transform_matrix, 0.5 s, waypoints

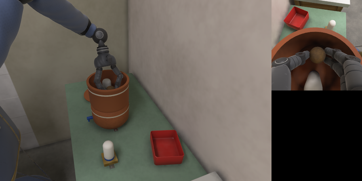R 665 17 241, 2 -47 -88, -100 -5 1, 40, tips 0 -31 176, 15 32 178, -15 32 178. Base. Camera 477 -759 761, 32 76 -56, 92 -38 1
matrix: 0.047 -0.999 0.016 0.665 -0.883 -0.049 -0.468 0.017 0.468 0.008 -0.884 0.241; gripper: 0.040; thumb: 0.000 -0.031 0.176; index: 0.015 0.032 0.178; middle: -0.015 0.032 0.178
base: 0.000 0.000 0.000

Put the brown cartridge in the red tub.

matrix: 0.047 -0.999 0.016 0.664 -0.883 -0.049 -0.468 0.017 0.468 0.008 -0.884 0.248; gripper: 0.023; thumb: 0.000 -0.001 0.164; index: 0.015 0.006 0.170; middle: -0.015 0.006 0.169
base: 0.000 0.001 0.000
